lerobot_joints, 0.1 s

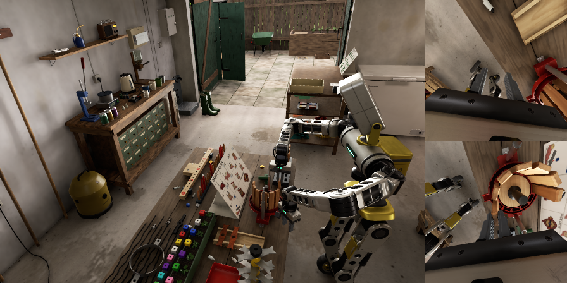R joints 81 31 -85 104 82 -92 -2, 419 -92 985, 0 0 -100, 96 -28 0, 11. L joints 102 36 -126 104 -87 60 -88, 422 169 914, -1 0 -100, 46 -89 0, 38. Torso joints 473. Base. Camera 676 1101 1966, 7 -86 -51, -100 -4 -7
{"right_j1.pos": 80.9, "right_j2.pos": 31.4, "right_j3.pos": -85.1, "right_j4.pos": 104.1, "right_j5.pos": 82.3, "right_j6.pos": -92.1, "right_j7.pos": -1.6, "right_grip.pos": 10, "left_j1.pos": 101.8, "left_j2.pos": 36.4, "left_j3.pos": -125.7, "left_j4.pos": 104.5, "left_j5.pos": -86.8, "left_j6.pos": 60.2, "left_j7.pos": -88.3, "left_grip.pos": 35, "t1.pos": 472.7, "forward.pos": 0.0, "left.pos": 0.0, "turn_left.pos": 0.0}

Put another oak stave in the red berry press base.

{"right_j1.pos": 80.6, "right_j2.pos": 31.0, "right_j3.pos": -85.3, "right_j4.pos": 103.9, "right_j5.pos": 81.9, "right_j6.pos": -91.6, "right_j7.pos": -1.5, "right_grip.pos": 0, "left_j1.pos": 101.8, "left_j2.pos": 36.5, "left_j3.pos": -125.7, "left_j4.pos": 104.5, "left_j5.pos": -86.8, "left_j6.pos": 60.2, "left_j7.pos": -88.3, "left_grip.pos": 35, "t1.pos": 472.7, "forward.pos": 0.0, "left.pos": 0.0, "turn_left.pos": 0.0}
